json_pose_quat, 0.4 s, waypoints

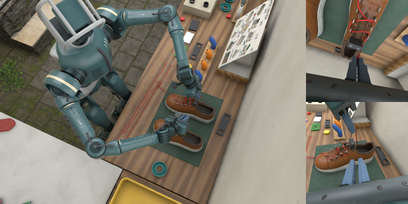R 597 -31 175, 24 82 -52, 96 -11 27, 8. L 610 106 181, 41 7 -91, -17 98 0, 4. Base. Camera 676 -530 1392, -20 38 -90, 90 43 -2
{"right": {"position": [0.597, -0.031, 0.175], "rotation": [0.225, -0.606, -0.627, -0.435], "gripper": 0.008}, "left": {"position": [0.610, 0.106, 0.181], "rotation": [0.214, -0.085, 0.973, 0.020], "gripper": 0.004}, "base": [0.000, 0.000, 0.000]}

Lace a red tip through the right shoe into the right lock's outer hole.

{"right": {"position": [0.597, -0.030, 0.175], "rotation": [0.221, -0.606, -0.628, -0.436], "gripper": 0.009}, "left": {"position": [0.609, 0.105, 0.175], "rotation": [0.230, -0.084, 0.969, 0.021], "gripper": 0.000}, "base": [-0.001, 0.000, 0.000]}
